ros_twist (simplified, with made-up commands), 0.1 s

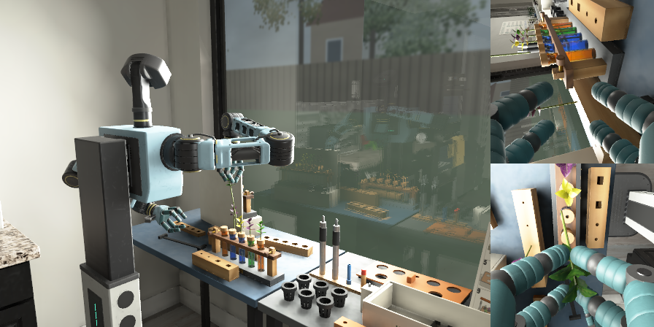R 353 -102 349, -4 4 -100, -100 0 4, 0, tips 20 -10 130, 19 6 129, -19 8 129, -19 -7 129. L 289 151 130, 30 -92 -24, 1 26 -97, 30, tips 19 23 131, 19 -23 131, -19 -23 131, -19 23 131. Base. Camera -636 -1184 673, 69 70 -18, 71 -71 -2

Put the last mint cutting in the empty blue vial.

right_twist: {linear: {x: 0.006, y: -0.006, z: -0.018}, angular: {x: 0.16, y: 0.15, z: 0.00}}
right_gripper: {position: 0.000}
right_thumb: {thumb_x: 0.000, thumb_y: 0.000, thumb_z: 0.000}
right_index: {index_x: 0.000, index_y: 0.000, index_z: 0.000}
right_middle: {middle_x: 0.000, middle_y: 0.000, middle_z: 0.000}
right_ring: {ring_x: 0.000, ring_y: 0.000, ring_z: 0.000}
left_twist: {linear: {x: 0.000, y: 0.000, z: 0.000}, angular: {x: 0.00, y: 0.00, z: 0.00}}
left_gripper: {position: 0.030}
left_thumb: {thumb_x: 0.000, thumb_y: 0.000, thumb_z: 0.000}
left_index: {index_x: 0.000, index_y: 0.000, index_z: 0.000}
left_middle: {middle_x: 0.000, middle_y: 0.000, middle_z: 0.000}
left_ring: {ring_x: 0.000, ring_y: 0.000, ring_z: 0.000}
cmd_vel: {linear: {x: 0.000, y: 0.000}, angular: {z: 0.00}}
